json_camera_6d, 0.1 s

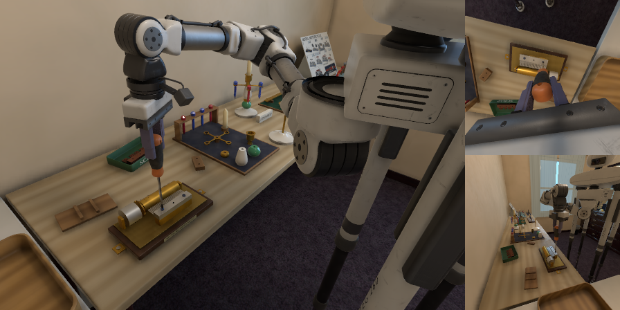R -166 -15 588, -4 84 54, -23 52 -82, 31. Base. Camera 1348, 5 -84 -54
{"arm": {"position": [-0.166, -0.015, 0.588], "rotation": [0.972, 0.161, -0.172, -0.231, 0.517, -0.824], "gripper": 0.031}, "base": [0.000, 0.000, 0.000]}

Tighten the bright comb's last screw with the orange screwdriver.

{"arm": {"position": [-0.167, -0.012, 0.590], "rotation": [0.855, 0.310, -0.416, -0.517, 0.442, -0.733], "gripper": 0.000}, "base": [0.000, 0.000, 0.000]}
